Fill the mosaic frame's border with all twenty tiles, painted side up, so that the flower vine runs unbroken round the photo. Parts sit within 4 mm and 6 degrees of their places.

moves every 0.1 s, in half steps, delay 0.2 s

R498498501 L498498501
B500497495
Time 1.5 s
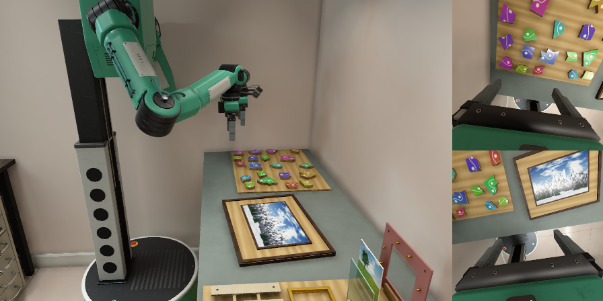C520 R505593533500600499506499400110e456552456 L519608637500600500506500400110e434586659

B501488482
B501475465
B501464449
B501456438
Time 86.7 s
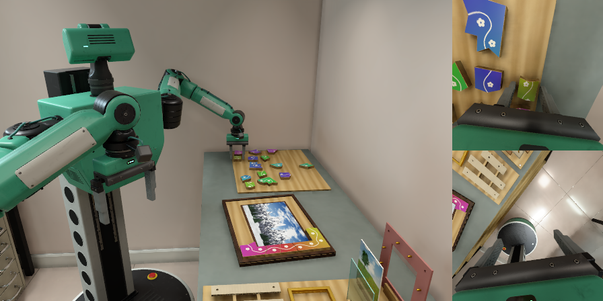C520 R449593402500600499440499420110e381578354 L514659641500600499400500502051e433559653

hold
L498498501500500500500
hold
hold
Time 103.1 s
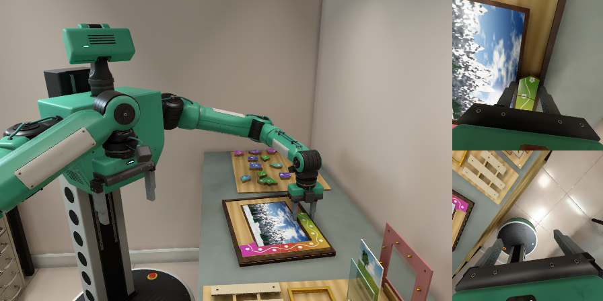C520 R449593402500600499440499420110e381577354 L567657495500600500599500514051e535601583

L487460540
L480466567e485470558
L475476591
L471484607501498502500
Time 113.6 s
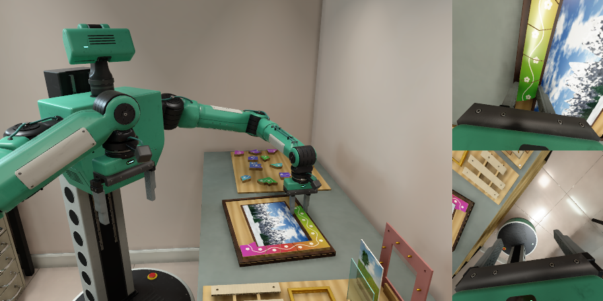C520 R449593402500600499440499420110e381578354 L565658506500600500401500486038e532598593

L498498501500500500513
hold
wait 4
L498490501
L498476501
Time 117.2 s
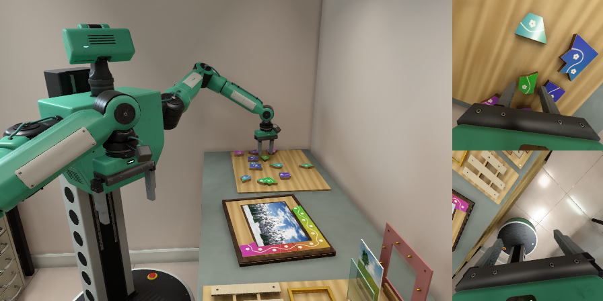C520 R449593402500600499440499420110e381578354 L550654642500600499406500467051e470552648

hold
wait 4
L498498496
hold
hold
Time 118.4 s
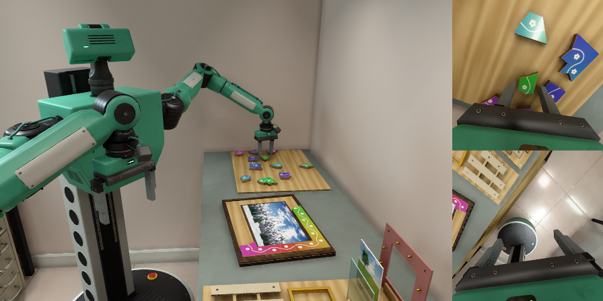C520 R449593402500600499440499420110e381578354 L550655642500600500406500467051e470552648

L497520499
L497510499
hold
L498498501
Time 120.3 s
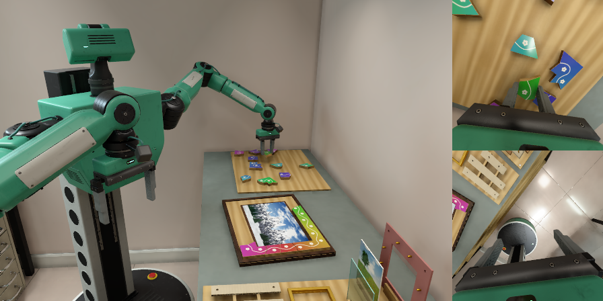C520 R449593402500600499440499420110e381578354 L552649628500600500405500468038e472551647

L514496366499506498500
L514498368497506499500
L512500369498506501500
L512498367500506500500
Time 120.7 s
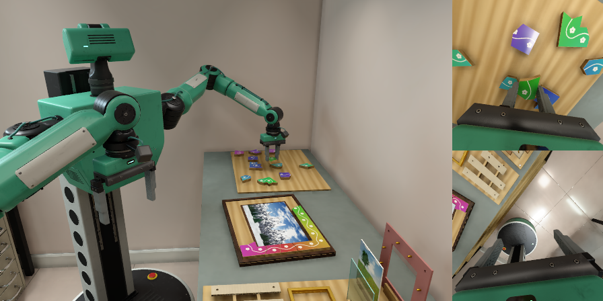C520 R449593402500600499440499420110e381577354 L555648600500600500404500472038e483557645

L512498369500506500500
L512498369500508500500
L512498369
L512498367500506500500
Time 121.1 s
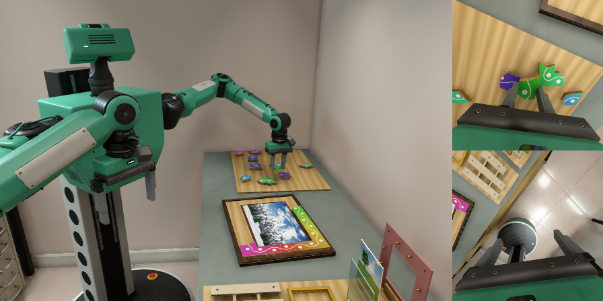C520 R449593402500600499440499420110e381577354 L558648573500600500403500476038e499568637

L512500369499506498500
L512502369499508498500
L511504372e575558415
L510508383498506501500
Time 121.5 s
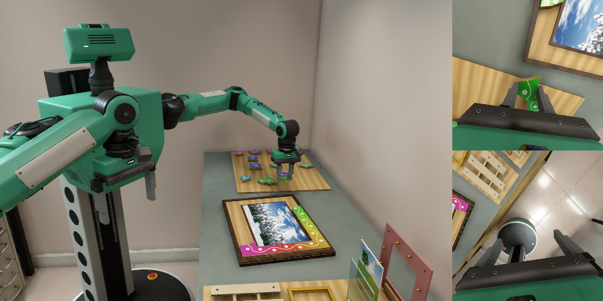C520 R449593402500600499440499420110e381577354 L561648543500600500402500482038e515582623

L510510398500506500500
L505516429
L503516455499502498500
L500510480
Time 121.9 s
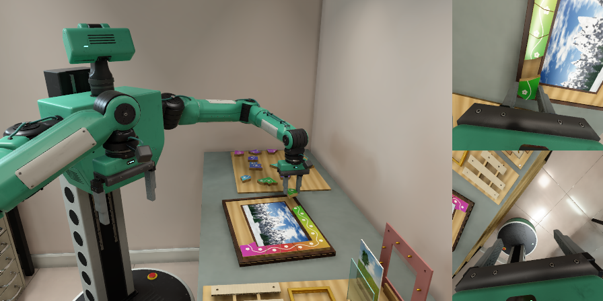C520 R449593402500600499440499420110e381577354 L563650523499600500401499485038e527591607

hold
hold
L498498501
hold
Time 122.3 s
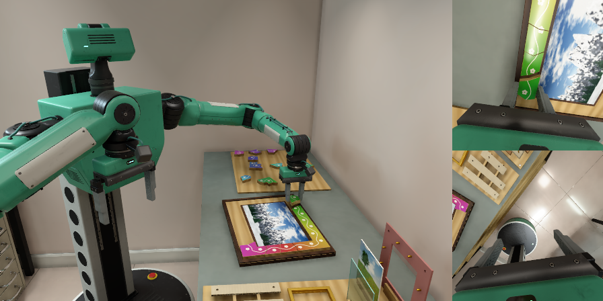C520 R449593402500600499440499420110e381577354 L563653519500600500401500485038e527592605

hold
hold
L498498501
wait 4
L499498503
hold
hold
hold
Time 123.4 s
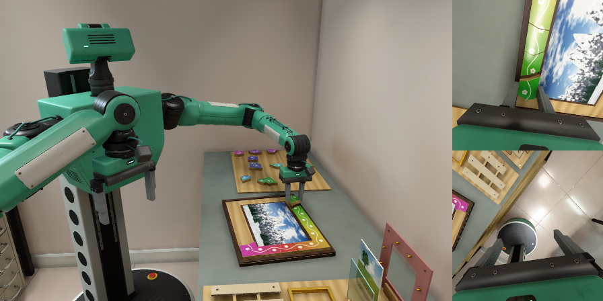C520 R449593402500600499440499420110e381577354 L563653519500600500401500485038e527592606

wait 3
L496504500
L496512500
L497518499
L499518498
L498516496
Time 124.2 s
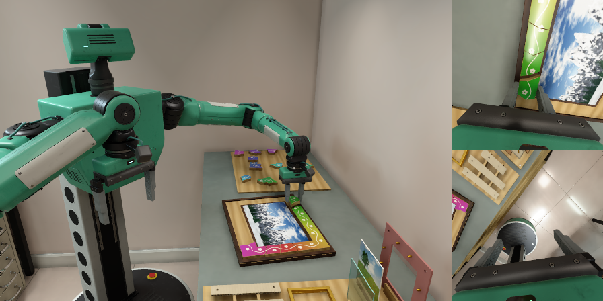C520 R449593402500600499440499420110e381577354 L563654519500600500401500485038e527593605

L497512497
L497506499
hold
hold
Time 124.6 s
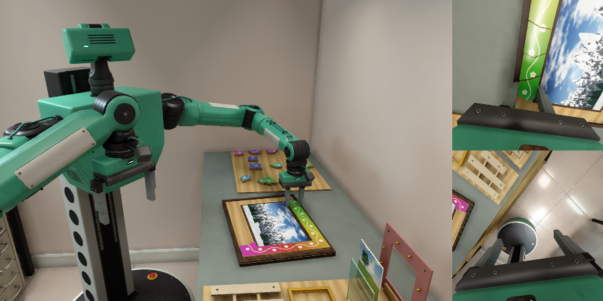C520 R449593402500600499440499420110e381577354 L563658519500600500401500485038e527594605

hold
hold
L498498501500500500513
hold
hold
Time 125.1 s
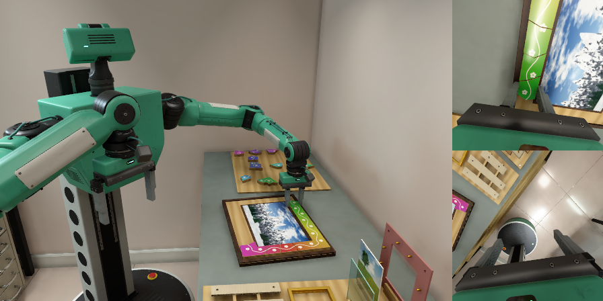C520 R449593402500600499440499420110e381577354 L563658519500600500401500485050e527594605

hold
L498490501
L497476499
L497464503500496500500
L494458511500488500500
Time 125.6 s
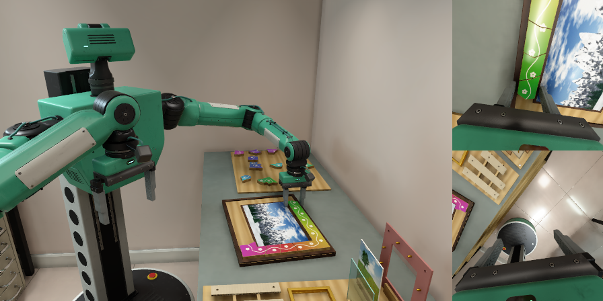C520 R449593402500600499440499420110e381577354 L563656519500600500401500485051e527594605

L487460525500476500500
L478466540500460500500
L471476555500444500500
L466484564500434500500
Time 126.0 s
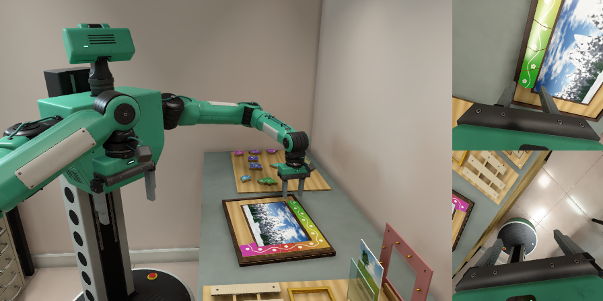C520 R449593402500600499440499420110e381577354 L561649523500600500405500469051e525590610

L464490569500428500500
L463494572500426500500
L465496571500426500500
L465498573500426500500
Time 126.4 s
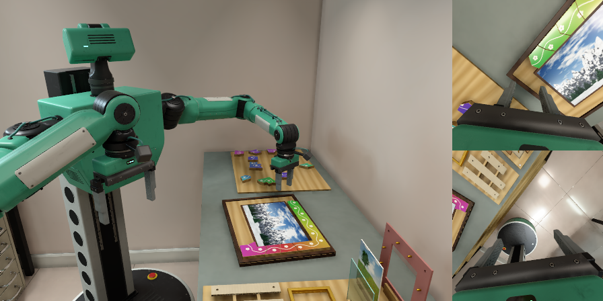C520 R449593402500600499440499420110e381577354 L554647537500600500432500427051e516583623

L463498572500426500500
L463498572501426502500
L463500572501426502500
L463506572500426500500e441454540
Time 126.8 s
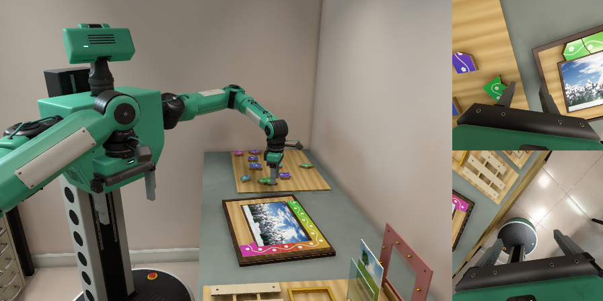C520 R449593402500600499440499420110e381577354 L547647552500600500478500402051e505572633

L466510569500430500500
L469514561500436500500
L474522548500450500500
L483528533500468500500
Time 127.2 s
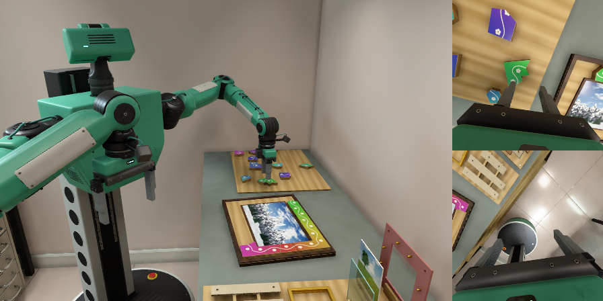C520 R449593402500600499440499420110e381577354 L540649566500600500528500404051e493563641

L490522517500482500500
L494510507
hold
L498498501
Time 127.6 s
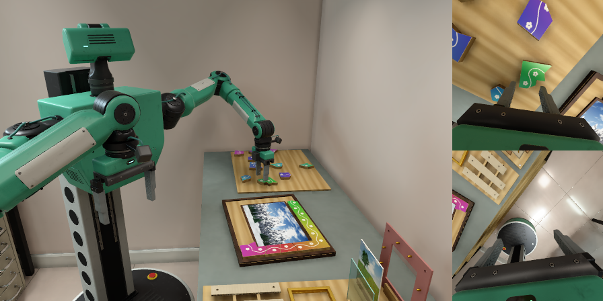C520 R449593402500600499440499420110e381577354 L538654571500600500544500410051e490560642

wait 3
L497510499
L499522498
L499526498
L498522501
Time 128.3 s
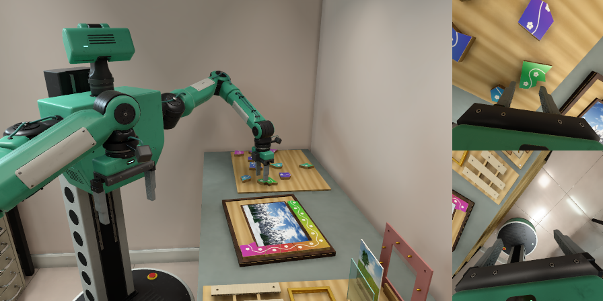C520 R449593402500600499440499420110e381577354 L538655571500600500543500410051e491561641

L498512501
hold
L497498499
L497498499500502500477
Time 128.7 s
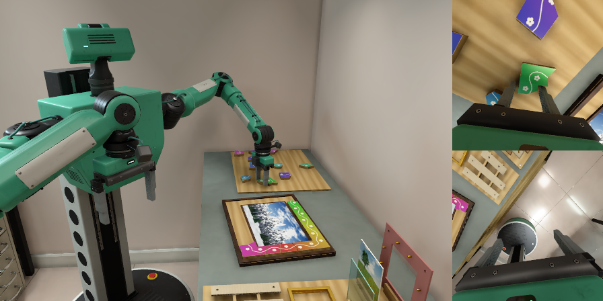C520 R449593402500600499440499420110e381577354 L538659571500600500543500410051e492562641

hold
hold
hold
hold
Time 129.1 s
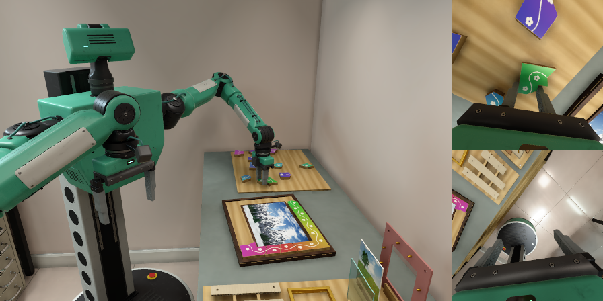C520 R449593402500600499440499420110e381577354 L538659571500600500543500410038e493562641

hold
L497482499
L499466498
L504458488500502500500
L508458473500506500500
L519464447502512499500
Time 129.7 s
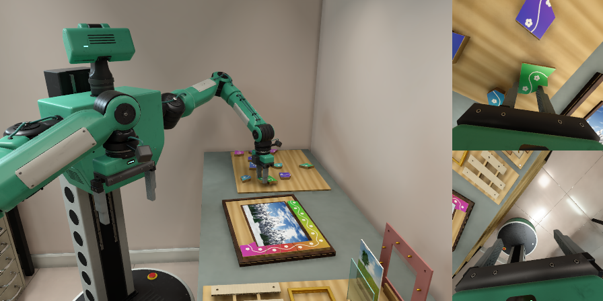C520 R449593402500600499440499420110e381577354 L539655571500600500543500409038e491561641

L528474421500518500500
L537486398500522500500
L542496387500526500500
L540504392500524500500
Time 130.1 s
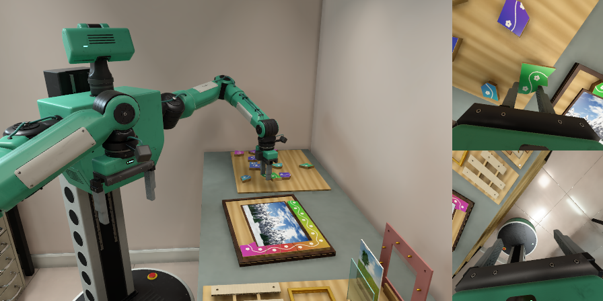C520 R449593402500600499440499420110e381577354 L543649558500600500533500406038e502571635

L533510408499522498500
L522514434499516498500
L512516460499510498500
L503512481
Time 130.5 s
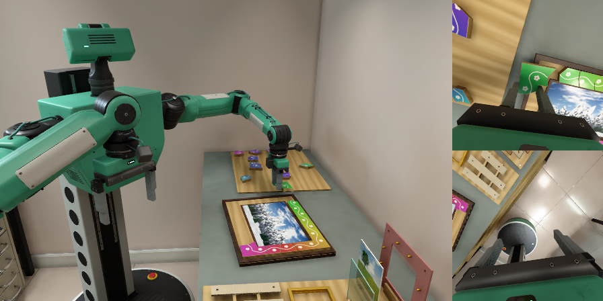C520 R449593402500600499440499420110e381577354 L551650537500600500517500401038e517584622

hold
hold
hold
hold
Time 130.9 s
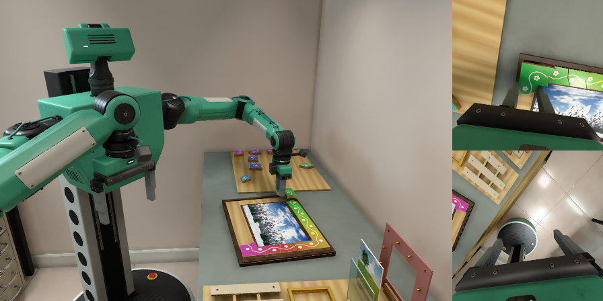C520 R449593402500600499440499420110e381577354 L552653533500600500515500401038e518586620

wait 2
L500504500
L500510500
L499512498
L498510496
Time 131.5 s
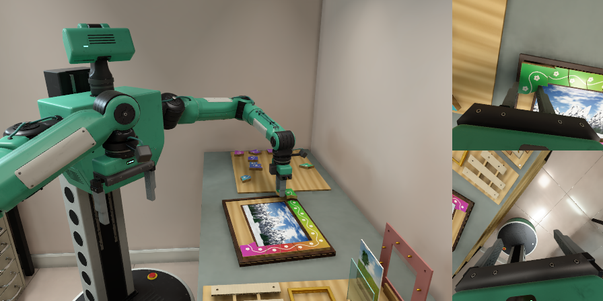C520 R449593402500600499440499420110e381577354 L553654533500600500515500401038e518587619

L498508496
L498508496
L499510498e506500493
L497512499
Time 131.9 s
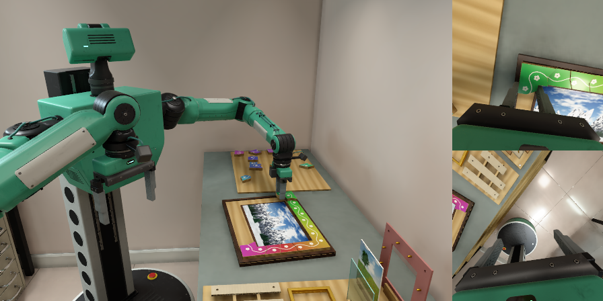C520 R449593402500600499440499420110e381577354 L553656533500600500515500401038e519588619

L498506501
hold
hold
hold
